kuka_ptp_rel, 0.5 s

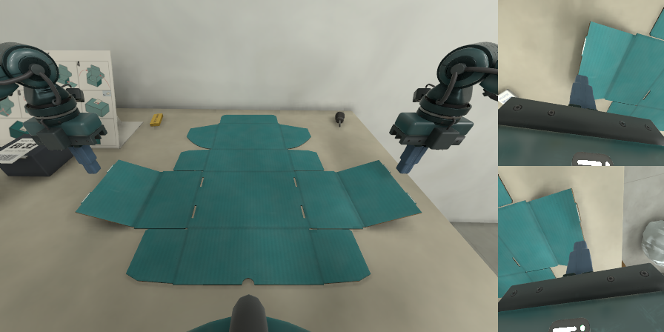R joints 120 61 -114 96 -76 90 -147, 466 -348 95, 1 0 -100, -1 -100 0, 0. L joints 109 63 -100 95 -81 96 -148, 467 350 95, 1 -1 -100, 0 -100 1, 0. Torso joints 243. Base. Head 0 39. Camera 116 0 382, 78 0 -63, 0 -100 0

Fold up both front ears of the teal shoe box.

R: PTP_REL {A1 5.35, A2 16.00, A3 -1.56, A4 23.08, A5 -3.48, A6 3.17, A7 8.62}
L: PTP_REL {A1 0.50, A2 15.54, A3 1.38, A4 22.99, A5 -0.67, A6 1.30, A7 7.94}
